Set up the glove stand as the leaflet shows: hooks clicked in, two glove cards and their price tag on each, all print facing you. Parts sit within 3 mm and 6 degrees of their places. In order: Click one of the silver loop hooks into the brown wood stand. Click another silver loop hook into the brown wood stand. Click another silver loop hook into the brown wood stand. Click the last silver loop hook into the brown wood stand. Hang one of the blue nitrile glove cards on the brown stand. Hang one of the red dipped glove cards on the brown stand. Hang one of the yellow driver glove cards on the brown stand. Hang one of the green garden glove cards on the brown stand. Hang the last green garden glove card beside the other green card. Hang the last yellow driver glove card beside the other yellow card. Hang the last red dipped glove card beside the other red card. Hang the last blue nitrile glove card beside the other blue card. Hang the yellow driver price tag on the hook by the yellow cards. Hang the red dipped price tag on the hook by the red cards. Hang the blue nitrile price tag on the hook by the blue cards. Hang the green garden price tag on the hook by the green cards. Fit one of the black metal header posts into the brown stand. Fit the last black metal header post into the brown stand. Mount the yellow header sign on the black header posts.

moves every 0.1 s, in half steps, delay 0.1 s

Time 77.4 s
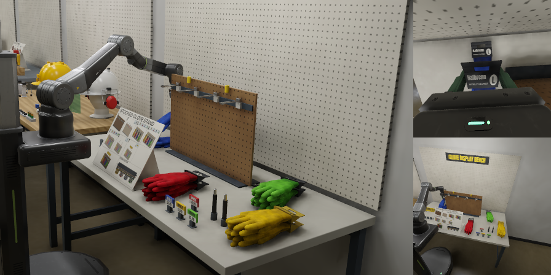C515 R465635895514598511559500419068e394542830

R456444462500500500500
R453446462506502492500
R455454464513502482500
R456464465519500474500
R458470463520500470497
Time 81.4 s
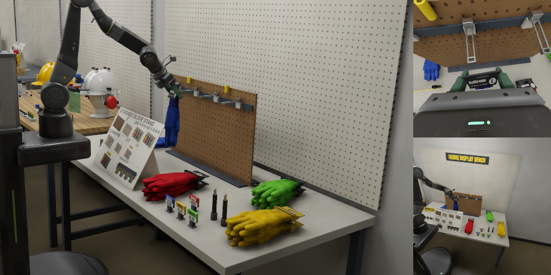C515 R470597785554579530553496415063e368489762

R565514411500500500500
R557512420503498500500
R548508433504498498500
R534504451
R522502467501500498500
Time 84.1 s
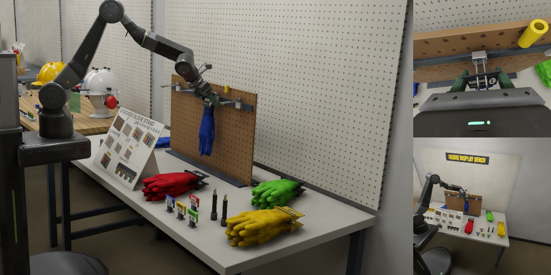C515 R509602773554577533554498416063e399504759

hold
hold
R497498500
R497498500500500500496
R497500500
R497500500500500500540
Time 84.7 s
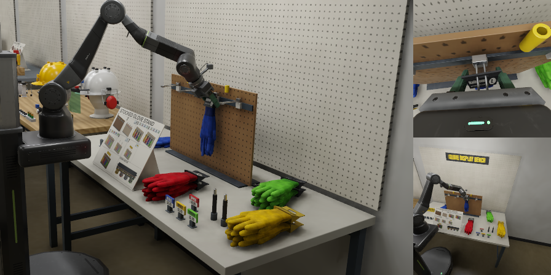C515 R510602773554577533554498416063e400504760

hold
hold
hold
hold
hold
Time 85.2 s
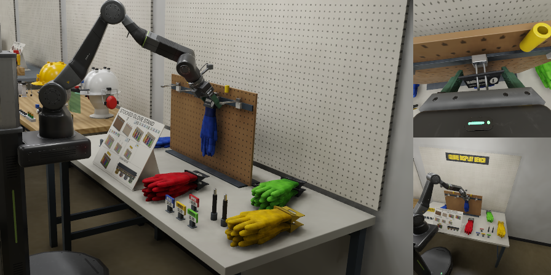C515 R510602773554577533554498416100e400505760

hold
hold
hold
hold
hold
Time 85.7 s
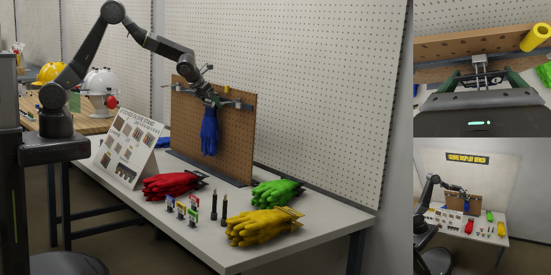C515 R510602773554577533554498416103e400505760

hold
hold
hold
hold
hold
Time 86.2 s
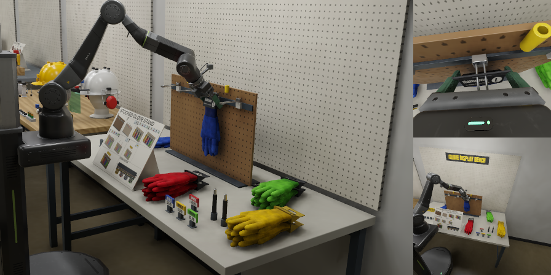C515 R510602773554577533554498416103e400505760

hold
hold
hold
hold
R486486492
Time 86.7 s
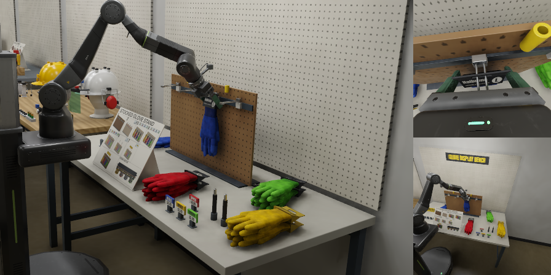C515 R510602773554577533554498416103e400505760

R472474481
R456460469
R447462458499498502500
R456500445494496508500
R471550436490496513500
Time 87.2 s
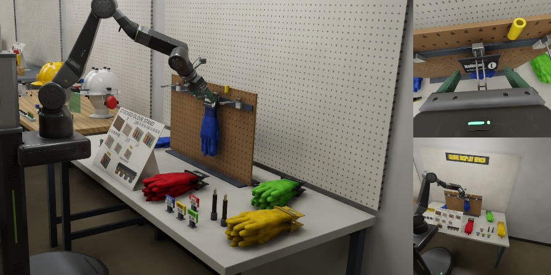C515 R501595766553578533555498416103e392499756

R483580432488494516500
R488584433488494516500
R488584436488494516500
R487584438488494516500
R488584436488496516500
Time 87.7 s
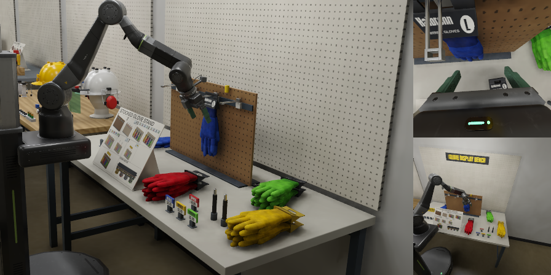C515 R496617748539588527560498420103e401505751

R490584437488496516500
R488584439488494516500
R488584439488494516500
R488586439488494516500
R489584444488496513500
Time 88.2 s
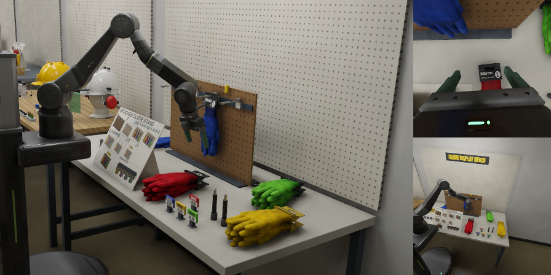C515 R494640731524595519564500423103e415517744

R491576456490496510500
R493564470494498508500
R493550482496498505500
R496534492
R497516498
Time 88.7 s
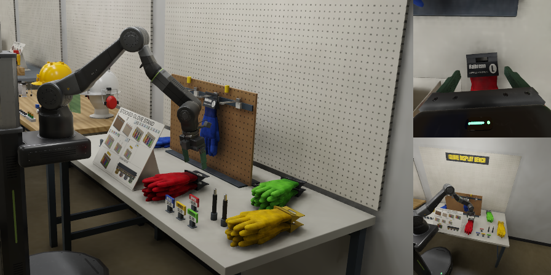C515 R492658722515598514566501425103e425530739

hold
hold
R497514500499502502500
R497532500499502504500
R497544500
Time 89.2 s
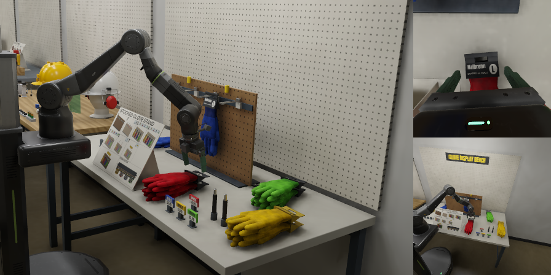C515 R492661722515598514566501425103e427532739

R497542500
R497536500
R497530500
R497516500
R497504500
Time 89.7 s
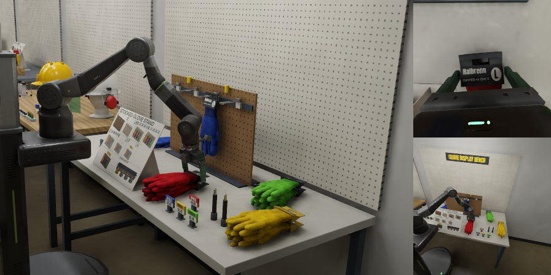C515 R492672722514598514566501425103e431540738

R497498500500502500500
R497498500500502500497
hold
hold
R497498500500500500497
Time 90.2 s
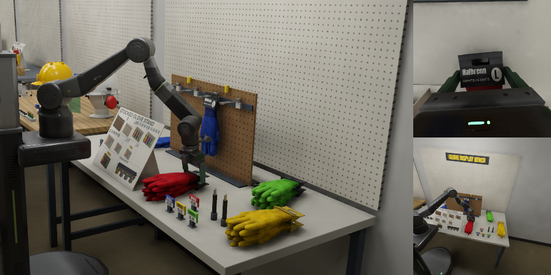C515 R492672722514598514565502424100e432541738

hold
R497498500500500500497
hold
R497498500500500500497
hold
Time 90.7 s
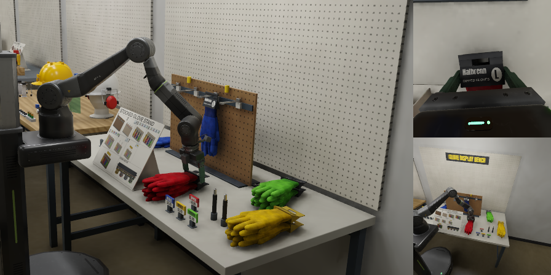C515 R492672722514598514565502424093e432541738

R497498500500500500497
hold
R498498499500500500497
hold
R497498500500500500497
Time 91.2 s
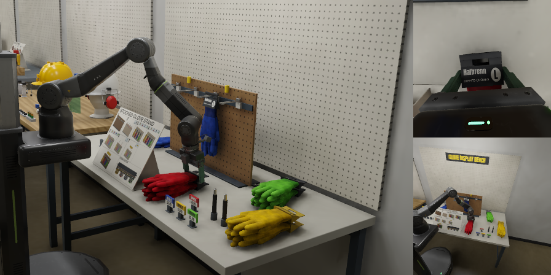C515 R492672722513598514565502424089e432541738

hold
R499498502498498499497
hold
R497498500501500498497
hold
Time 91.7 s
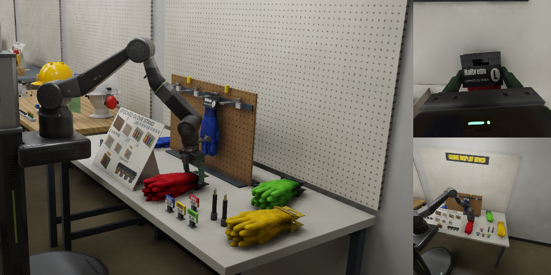C515 R492672722513598513566501425085e432541738

R497498500500500500497
hold
R497498500500500500497
hold
R498498499500500500497
hold
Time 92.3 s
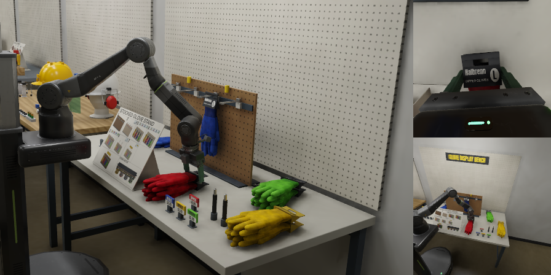C515 R492672722514598514566502425081e432540738

R497498500500500500497
hold
R497498500500500500497
hold
R497498500500500500497
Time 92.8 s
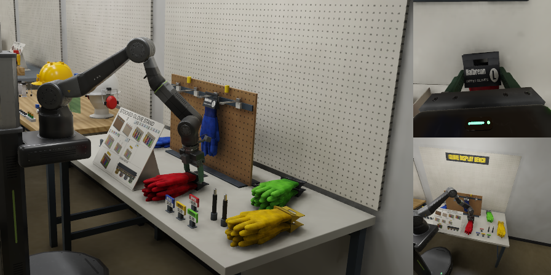C515 R492672722513598514566502425076e432541738

hold
R497498500500500500497
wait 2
R497498500500502500497
hold
R497494500
R497478500498500499497
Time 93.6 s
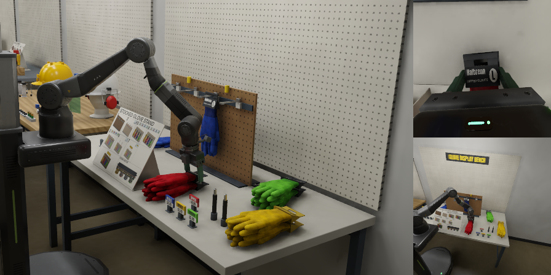C515 R492672722513598514565502424073e432541738

R498460499
R498438499499500502497
R498424499498500503500
R497416500496500502500
R496416499496500502497
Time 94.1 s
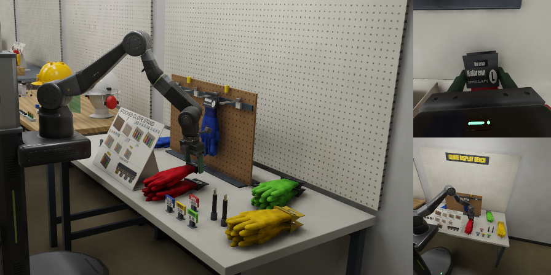C515 R492660722513598513565501424070e427533739

R496420499498500503500
R494426498498500503500
R494428498498500503500
R494428498496500502497
R495432496496500502500
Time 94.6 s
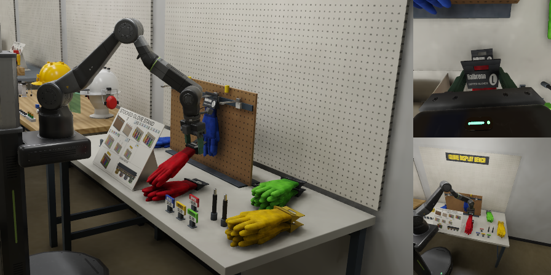C515 R491640721510599510565501424068e419521741

R494436498
R494438498504498495500
R494440498510498487497
R495450496517500480500
R495462496524500475500
